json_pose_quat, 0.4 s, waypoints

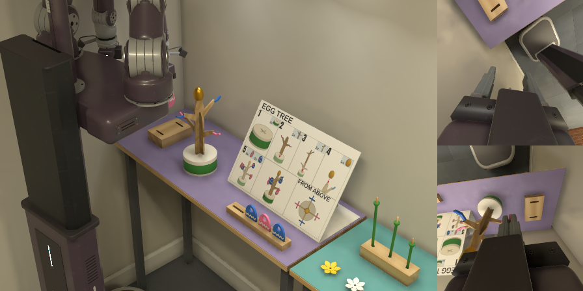R 366 89 1044, 4 -1 -100, 7 100 -1, 6. L 275 243 1091, 1 0 -100, -76 -66 -1, 61. Base. Camera -990 -1382 2130, 62 56 -54, 67 -74 0
{"right": {"position": [0.366, 0.089, 1.044], "rotation": [0.022, 0.033, 0.999, -0.005], "gripper": 0.006}, "left": {"position": [0.275, 0.243, 1.091], "rotation": [0.003, -0.910, 0.415, -0.002], "gripper": 0.061}, "base": [0.000, 0.000, 0.000]}

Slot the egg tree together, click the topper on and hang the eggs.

{"right": {"position": [0.396, 0.097, 0.976], "rotation": [0.006, 0.023, 1.000, 0.003], "gripper": 0.000}}
